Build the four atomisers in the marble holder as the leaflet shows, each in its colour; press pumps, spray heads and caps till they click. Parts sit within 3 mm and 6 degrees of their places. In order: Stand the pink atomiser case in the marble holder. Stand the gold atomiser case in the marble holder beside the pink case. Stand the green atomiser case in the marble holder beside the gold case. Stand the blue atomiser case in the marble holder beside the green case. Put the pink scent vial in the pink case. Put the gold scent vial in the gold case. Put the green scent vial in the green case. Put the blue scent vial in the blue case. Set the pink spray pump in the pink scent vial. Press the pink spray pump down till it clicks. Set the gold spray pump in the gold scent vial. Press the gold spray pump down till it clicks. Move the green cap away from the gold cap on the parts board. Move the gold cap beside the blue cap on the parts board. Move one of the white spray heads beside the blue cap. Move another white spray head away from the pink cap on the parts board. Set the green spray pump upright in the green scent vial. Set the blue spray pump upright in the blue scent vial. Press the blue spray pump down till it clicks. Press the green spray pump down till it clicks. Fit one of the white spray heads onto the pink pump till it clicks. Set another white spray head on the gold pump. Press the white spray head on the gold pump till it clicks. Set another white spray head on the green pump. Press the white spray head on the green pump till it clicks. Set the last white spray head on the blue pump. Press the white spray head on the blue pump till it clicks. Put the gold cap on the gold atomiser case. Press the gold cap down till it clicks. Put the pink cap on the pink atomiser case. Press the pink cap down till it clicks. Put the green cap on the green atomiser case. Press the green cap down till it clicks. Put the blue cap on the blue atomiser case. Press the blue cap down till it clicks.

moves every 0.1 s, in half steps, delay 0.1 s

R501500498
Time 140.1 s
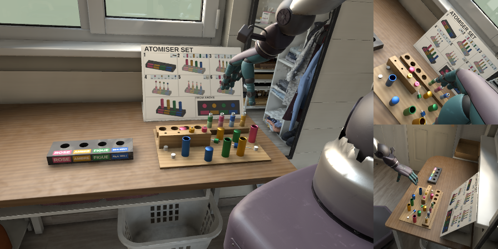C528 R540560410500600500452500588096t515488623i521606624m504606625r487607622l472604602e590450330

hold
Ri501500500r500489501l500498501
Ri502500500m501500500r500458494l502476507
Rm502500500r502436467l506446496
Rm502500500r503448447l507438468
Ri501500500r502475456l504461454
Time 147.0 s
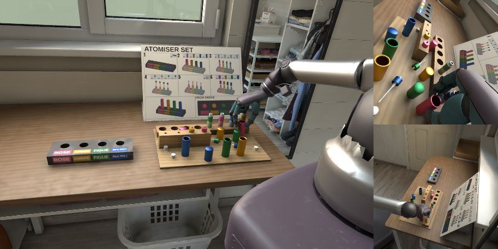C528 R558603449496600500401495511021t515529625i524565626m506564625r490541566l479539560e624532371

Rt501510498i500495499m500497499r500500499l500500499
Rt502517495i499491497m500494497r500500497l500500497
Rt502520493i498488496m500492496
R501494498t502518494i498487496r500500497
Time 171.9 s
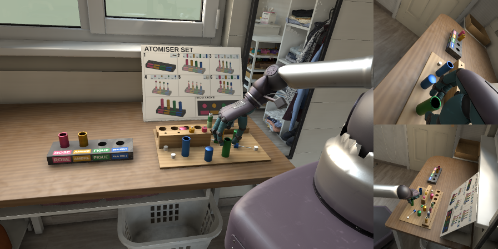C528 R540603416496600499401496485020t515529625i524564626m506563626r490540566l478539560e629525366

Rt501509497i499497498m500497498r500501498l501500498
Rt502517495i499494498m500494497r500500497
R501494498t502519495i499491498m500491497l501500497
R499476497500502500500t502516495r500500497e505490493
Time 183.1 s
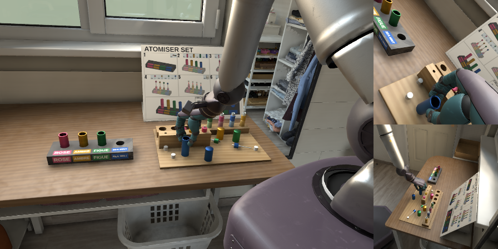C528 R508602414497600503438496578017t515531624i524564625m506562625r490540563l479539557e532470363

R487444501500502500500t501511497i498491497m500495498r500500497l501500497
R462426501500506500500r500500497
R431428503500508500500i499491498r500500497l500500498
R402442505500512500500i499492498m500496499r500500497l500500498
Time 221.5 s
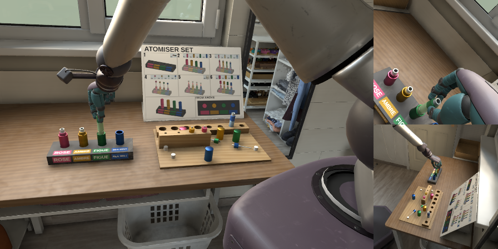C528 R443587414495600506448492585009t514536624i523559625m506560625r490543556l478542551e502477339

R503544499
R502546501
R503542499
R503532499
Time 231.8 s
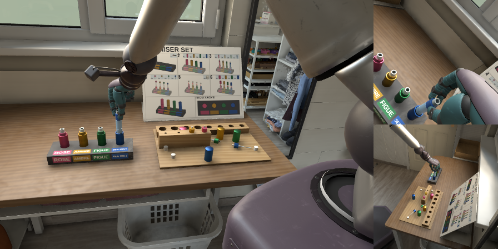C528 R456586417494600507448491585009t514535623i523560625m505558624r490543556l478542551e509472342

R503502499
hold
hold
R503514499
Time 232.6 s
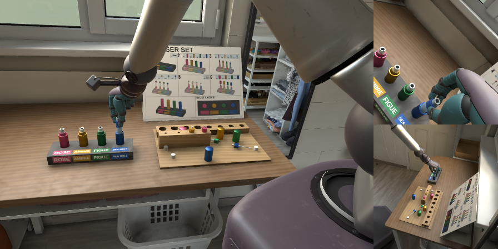C528 R456594417494600506448491585009t514535623i523560625m505558624r490543556l478542551e506477343

R503534499
R503520499t501513496m501496499
R503512499
hold
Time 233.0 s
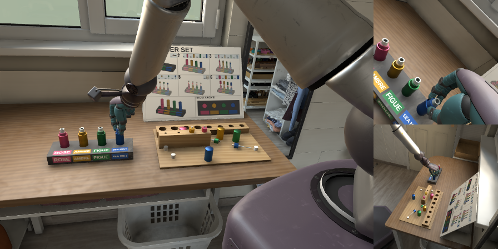C528 R456598417494600506448491585009t514534623i523559625m506558624r490543556l478542551e503480344

hold
hold
R503502499t501507498i500496498m500498499
Rt500501500i500501500m500500501
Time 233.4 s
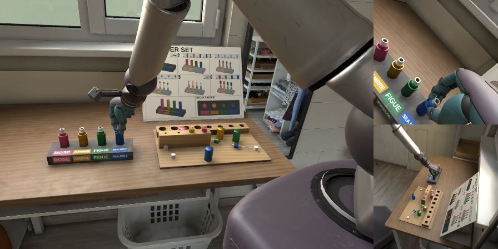C528 R456598417494600507448491585010t514534624i523559625m506558624r490543556l478542551e503480344

R503500499t500498500i500502500m500502500
R503496499t500496500i499504500m500505500
R503478497t500492500i500508500m500510500r500499502l500499501
R509456500500502500500t501491500i500509500m500511501r500498506l501497503
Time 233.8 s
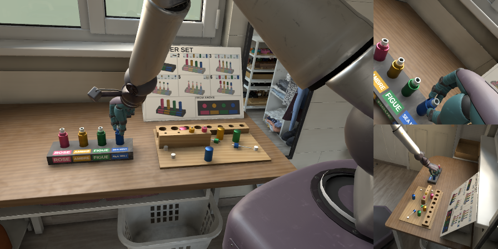C528 R456598417494600506448491585019t514530624i523564625m506563624r490542556l478542551e504480344

R534432506500506500500t501494501i501505501m500506501r500499505l500499504
R566422513498510499500r500499503l500499503
R596430520498512499500r500499505l500501504
R614448523499514497500t500501500r500499505l501499504
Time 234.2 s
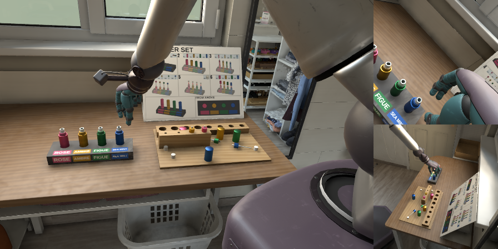C528 R466585420494600506453492588031t515524625i524569626m506569625r490540562l478540555e513469343

R627468525499516497500l501499504
R630480526499518497500
R634490528498518499500
R634498528498518499500
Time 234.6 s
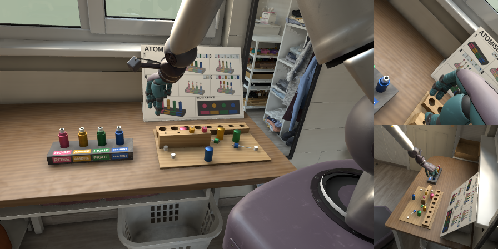C528 R489581424496600506462493592030t515524625i524569626m506569625r490540566l479539559e524463345

R633504530500518500500e546490524
R630514526499516497500
R624524526499514497500
R612536523499514497500
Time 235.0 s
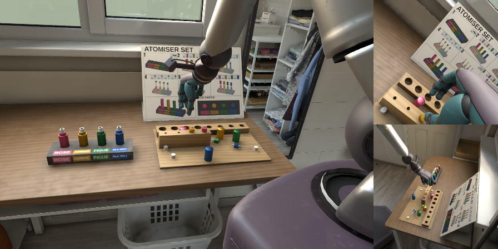C528 R512583430498600506472494596030t515524625i524569626m506569625r490540566l479539559e533462350

R581542515
R547542507500506500500
R521530502
hold
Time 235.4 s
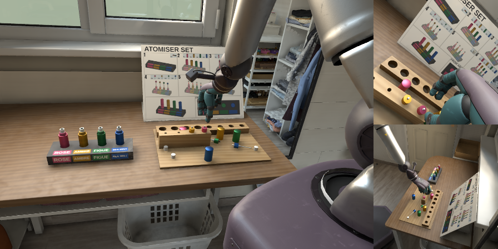C528 R523590432498600506476494597030t515524625i524569626m506569625r490540566l479539559e534465357

hold
hold
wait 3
R499500497
hold
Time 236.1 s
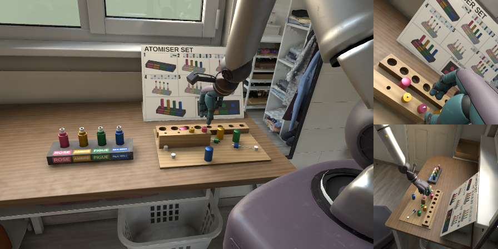C528 R523591432498600506476494597030t515524625i524569626m506569625r490540566l479539559e533466357

hold
hold
R501512498
R501526498
R502540501
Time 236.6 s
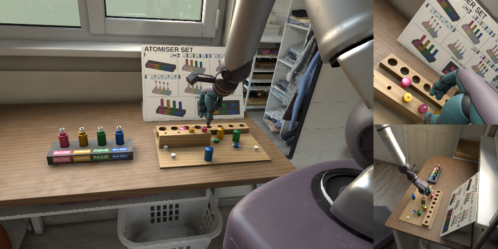C528 R523592432498600506476494597030t515524625i524569626m506569625r490540566l479539559e532467358

R502542501
R503538499
R501526498
R501514498
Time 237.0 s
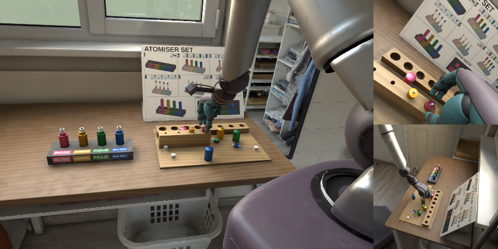C528 R523600432498600506476494597030t515524625i524569626m506569625r490540566l479539559e528473361

hold
hold
hold
Rt500512500i500488500m500488500
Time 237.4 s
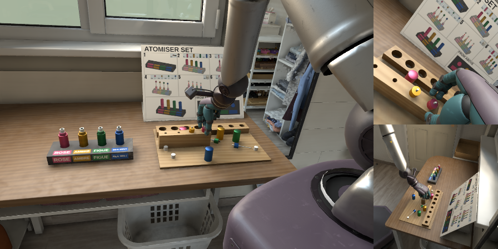C528 R523601432498600506476494597030t515524625i524569626m506569625r490540566l479539559e528473362

hold
Rt500504500i500497499m500497500
Rt501506498i499496498m500499499
Rt501508497i499496498m500499498r500500497l500501498
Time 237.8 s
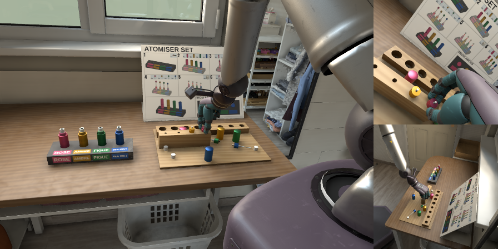C528 R523601432498600506476494597014t515533625i524561625m506562625r490540566l479539559e528473362

Rt501509497i499494498m500496498l501500497
R502486501t501507498i499496499m500498499r500500497l501500497
R502464501t501508498i499495499m500498500r500500497l501501498
R498434499m500497499r500500497l501500498
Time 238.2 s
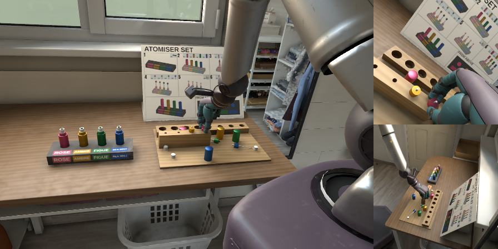C528 R523599432498600506476494597011t515534624i524560625m506561625r490540562l479539556e529471361

R491406496500498500500l500500498
R467398490500496500500t501508497i499494498r500500497l500500498
R433410484500494500500l500500498
R400432478500492500500
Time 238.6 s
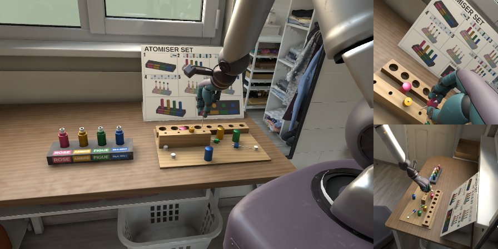C528 R517582431498600506475494597011t515534624i524560625m507560624r490540559l479540553e536461351

R380452474500490500500r500501498l500501498
R377464473500490500500
R375472472500490500500
R374478474500488500500r500501499l500501499
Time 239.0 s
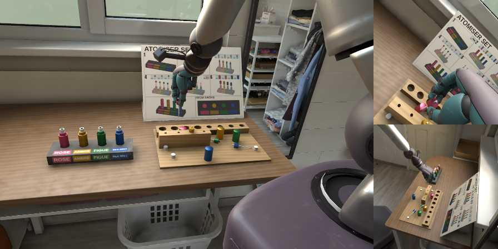C528 R495575426498600506469494595010t515534623i524560625m507560624r490541557l478541552e528459342

R372482473500488500500
R373486471500488500500
R371488470500488500500t501508498r499502499
R373492471499488502500
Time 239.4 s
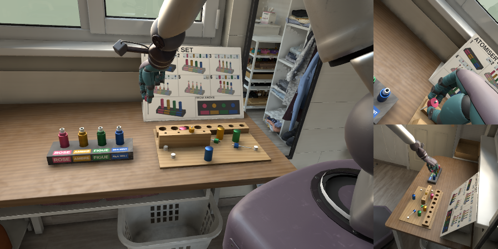C528 R472572421498600505462494592010t515534623i524560625m507560624r490542556l478542551e519462338

R372494473501488503500e456530496
R372498473501490503500
R372500473502490501500
R372504473500490500500
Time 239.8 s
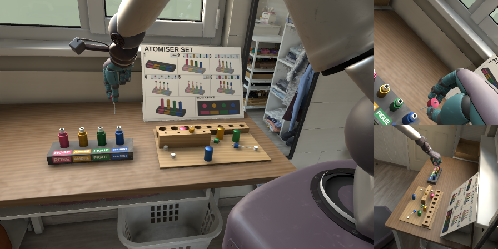C528 R448572416497600505456494589011t515534624i524560625m507560624r490543556l478542551e511468337

R373508471500488500500
R377514473499490502500
R383520473499492502500
R403528477499494502500
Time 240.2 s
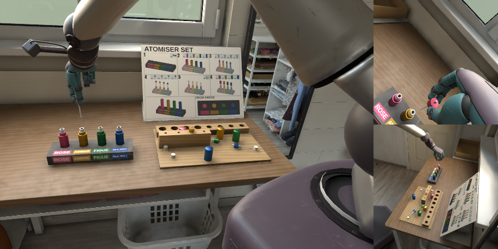C528 R425574411497600505450495586011t515534624i524560625m507560624r490543556l478542551e501478338

R438536486502494501500
R470532494
hold
R501504498
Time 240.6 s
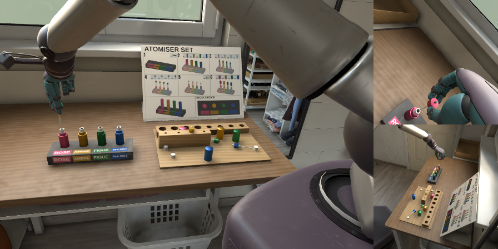C528 R416580410497600505448494585011t515534624i524560625m507560624r490543556l478542551e496486338

hold
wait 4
R504496500
hold
hold
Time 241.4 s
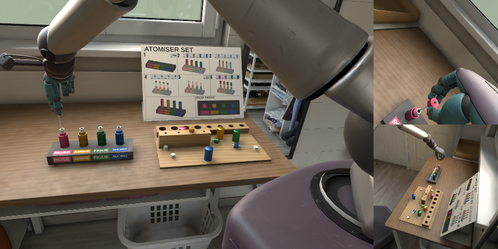C528 R416580410497600505448494585011t515534624i524560625m507560624r490543556l478542551e496486338

hold
R504504500497500501500
R504508500495500502500
R506514501
R503516499
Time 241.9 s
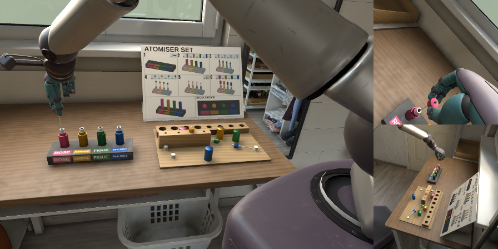C528 R417581410496600503448495585011t515534624i524560625m507560624r490543556l478542551e497486340

R503522499
R503524499
R503530499
R503534499
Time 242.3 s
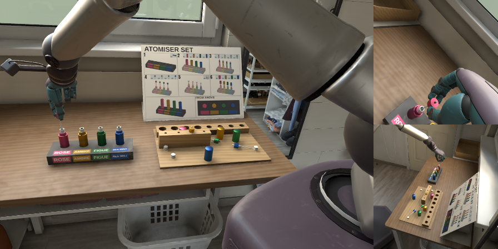C528 R417585410496600503448495585011t515534624i524560625m507560624r490543556l478542551e495488340

R501534498
R503532499
R503526499
R503520499
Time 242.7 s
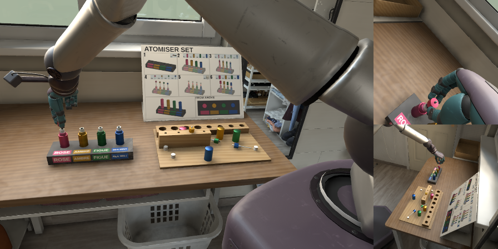C528 R417592410496600503448496585011t515534624i524560625m507560624r490543556l478542551e493492340

R503516499
R503514499
hold
hold
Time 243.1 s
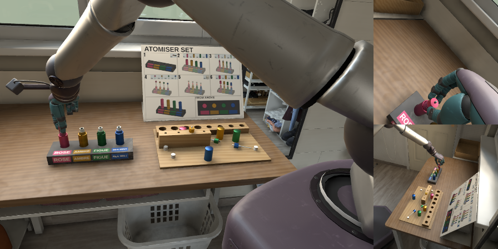C528 R417595410496600503448495585011t515534624i524560625m507560624r490543556l478542551e492494340

R503498499
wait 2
Rt501504499i499497499m500499500
Rt500499500i500499500m500499500
R503496499t500498500i500502500m500502500
Rt500496500i500504500m500504500
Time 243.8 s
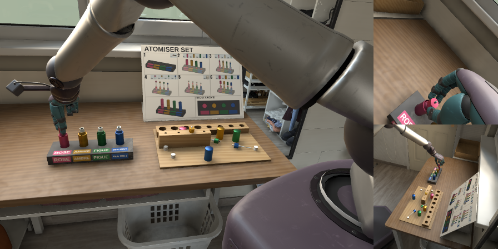C528 R417596410496600503448495585012t515533624i524560625m507560625r490543556l478542551e492494340

Rt500494500i500508500m500507500r500499502l500499501
Rr501497503l501497503
Ri500504500r500498506l501498505
Rr500499504
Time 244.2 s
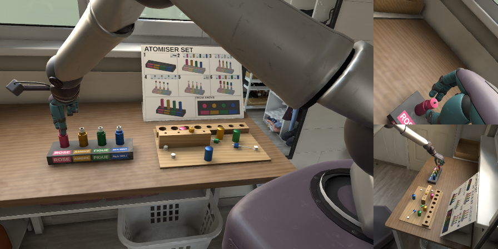C528 R417595409496600503448495585025t515527624i524567625m507567625r490541558l478540553e492494340

Rm500501501l500500502
R503496499r500501504l500501503
R503488499
R503474499
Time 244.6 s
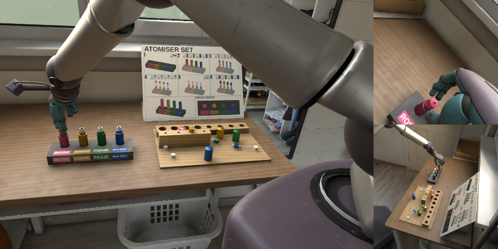C528 R417595409496600503448495585027t515526624i524568625m507568626r490541563l478540557e492494340

R508470491r500500502l500500501
R520478474r500499501
R524494469
R517504477l501499501
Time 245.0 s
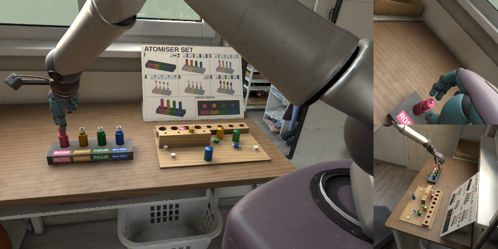C528 R418591407496600503448495585027t515526624i524568625m507568626r490541566l478540558e493489337

R508512491
R503518497
R506524496
R507530494
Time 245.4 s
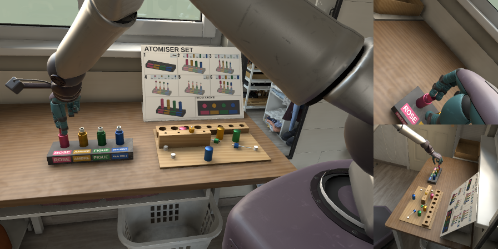C528 R419592405495600504448495585026t514526624i524567625m507567625r490540566l479539559e493489336

R507534494
Ri500502501
Rm500503502
Ri500504501m500504502
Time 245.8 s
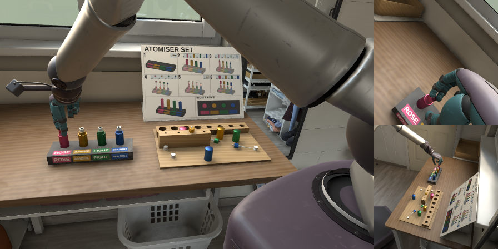C528 R419593405494600505448493585024t514526624i523565624m506565624r490540566l479539559e492490335

Ri500504502
R511530496i501505502m500505502
R511518496t501498500i501507502m500507503
R511500496i501507502m500507503
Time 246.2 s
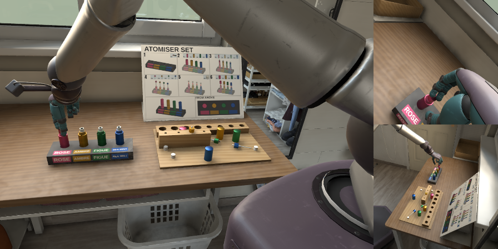C528 R419593405494600505448493585027t515526624i523567625m506568624r490540566l479539559e492490334

R522476501495504496500
R543452508495512496500i501504501m500504502
R571438518498520499500i500500499m500501500
R596446524500526500500i500497499m500497499
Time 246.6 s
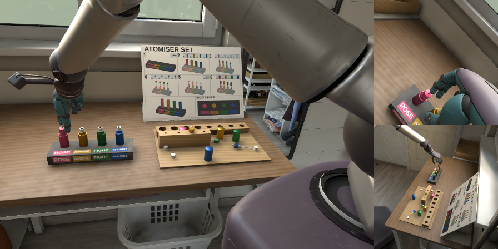C528 R425587406496600503453495588034t515524624i524573626m506573627r490540566l479539559e496483333

R612466529501532498500
R619478532501536498500i500498500m500497499
R622484531501538498500e516470483
R624488532500538500500e515476487
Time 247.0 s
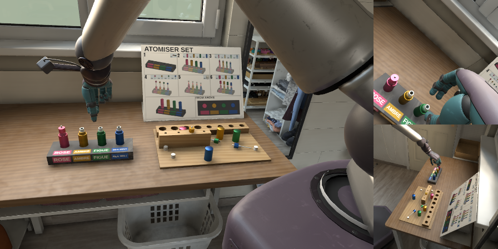C528 R446582412497600504473495596031t515524624i524570626m506570626r490540566l479539559e500476329

R622492531501540498500e509484489
R622494531501540498500e505492489
R620496530501540498500
R622498531501542498500
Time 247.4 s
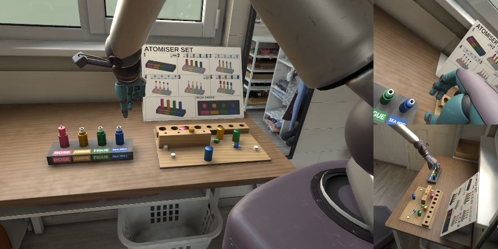C528 R468581418499600505497495600030t515524624i524570626m506570626r490540566l479539559e501473327

R621502533501542498500
R621504533501540498500
R624508532501538498500
R622512531500536500500
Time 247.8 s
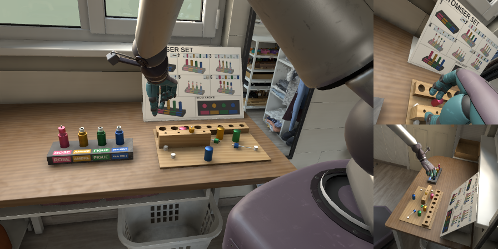C528 R489582424501600505522494597030t515524624i524570626m506570626r490540566l479539559e501473328

R618518530501534498500
R610526528501530498500
R588532523501524498500
R556536516500516500500
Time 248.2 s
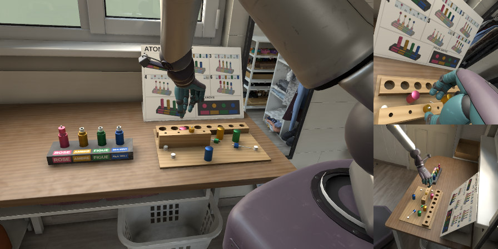C528 R509586429503600505541494591030t515524624i524570626m506570626r490540566l479539559e501477334

R530532506
R511518500500504500500
hold
hold
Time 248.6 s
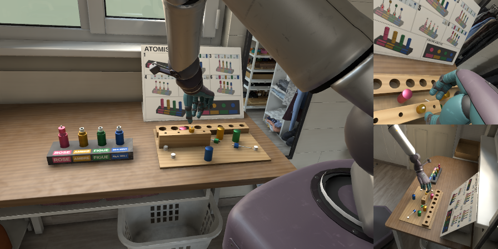C528 R512590430503600505544494589030t515524624i524570626m506570626r490540566l479539559e499480336

hold
R502512501
R502528501502498501500
R502542501
R500544500
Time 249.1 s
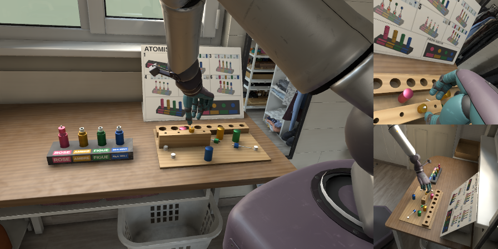C528 R512593430503600506544494590030t515524624i524570626m506570626r490540566l479539559e497483337

R501538498500500500500
R503528499
R503516499
hold
